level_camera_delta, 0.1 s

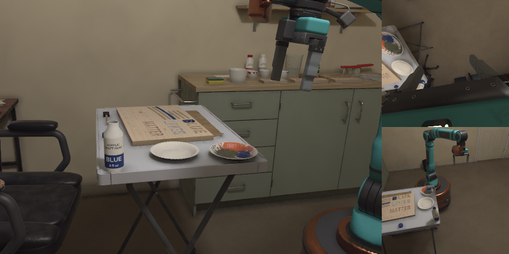R 206 116 721, -12 99 -4, 25 0 -97, 110. Camera 413, 1 30 96, 100 -3 0

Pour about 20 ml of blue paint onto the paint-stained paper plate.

R461518543499501509500
